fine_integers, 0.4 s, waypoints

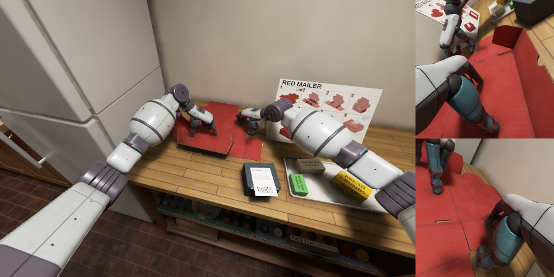R 858 -226 12, 14 6 -99, 86 49 15, 36, tips 21 19 140, 23 96 141, 9 54 93. L 814 -3 20, 1 0 -100, -3 100 0, 72, tips 21 5 153, 20 -118 156, 9 -56 79. Base. Head -2 44. Camera 188 -4 594, 72 -2 -70, -3 -100 0
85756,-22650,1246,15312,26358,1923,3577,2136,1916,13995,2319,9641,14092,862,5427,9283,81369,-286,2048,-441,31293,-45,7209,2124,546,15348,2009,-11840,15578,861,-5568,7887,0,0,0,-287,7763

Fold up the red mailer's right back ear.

86134,-21735,2035,15464,26114,2506,2043,3199,2614,13700,2319,9642,14088,863,5428,9293,81401,-218,-51,-401,31389,-54,5664,2218,-1026,15559,2191,-10821,15775,862,-5570,7876,-5,-5,-6,-281,7760
